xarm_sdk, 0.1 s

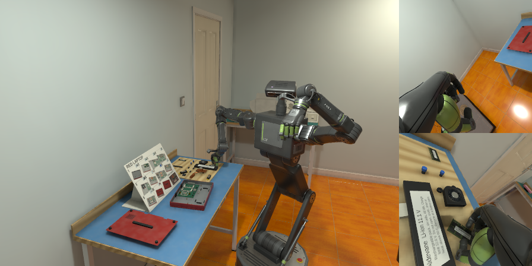R 126 -495 5, -1 -4 -100, -33 -94 4, 14, tips 17 26 106, 18 67 107, 7 43 71, -10 40 64, -21 39 57. L 481 357 504, -1 1 -100, -100 -9 1, 18, tips 17 -23 106, 17 -70 108, 6 -43 74, -10 -40 66, -22 -39 60. Base. Camera 1489 998 877, -60 -74 -29, -78 63 0
right.set_servo_cartesian([126.1, -495.5, 4.5, 177.9, 0.0, -19.5])
right.set_gripper_position(124)
right.move_thumb(17.3, 26.2, 106.3)
right.move_index(17.7, 67.0, 107.3)
right.move_middle(6.6, 43.5, 71.1)
right.move_ring(-9.6, 40.2, 63.5)
right.move_little(-20.8, 39.0, 57.0)
left.set_servo_cartesian([481.3, 356.7, 504.3, 179.5, 0.5, -85.1])
left.set_gripper_position(163)
left.move_thumb(16.6, -23.3, 106.5)
left.move_index(16.8, -70.2, 107.6)
left.move_middle(6.5, -43.1, 74.0)
left.move_ring(-9.9, -39.8, 65.8)
left.move_little(-21.5, -38.6, 59.7)
base.move(0.0, 0.0, 0.0)

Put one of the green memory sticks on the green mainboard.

right.set_servo_cartesian([126.2, -496.0, 17.1, 177.8, -0.1, -19.5])
right.set_gripper_position(0)
right.move_thumb(17.9, 30.3, 105.0)
right.move_index(18.4, 62.6, 105.5)
right.move_middle(6.6, 43.5, 68.2)
right.move_ring(-9.7, 40.3, 61.5)
right.move_little(-20.1, 40.0, 54.3)
left.set_servo_cartesian([481.4, 355.9, 504.5, 179.6, 0.5, -85.1])
left.set_gripper_position(167)
left.move_thumb(16.5, -23.1, 107.0)
left.move_index(16.6, -70.2, 107.6)
left.move_middle(6.5, -43.2, 74.1)
left.move_ring(-10.0, -40.0, 65.7)
left.move_little(-21.3, -38.6, 59.8)
